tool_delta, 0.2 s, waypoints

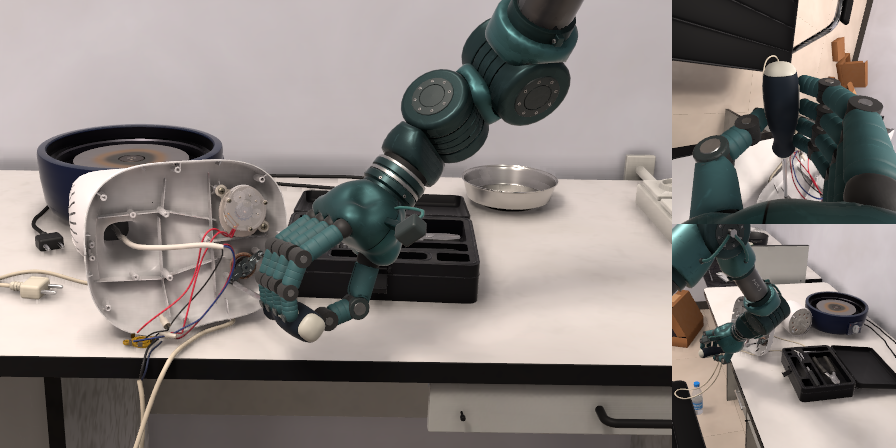R -32 422 956, -60 70 -38, -70 -69 -18, 24, tips 0 -24 145, 35 19 146, 12 19 146, -12 18 146, -35 15 146. Camera 510, 1 33 94, 100 -2 0

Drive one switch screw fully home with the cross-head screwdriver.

R499501500519499499485t500528489i500488496m500486495r500489496l500488495
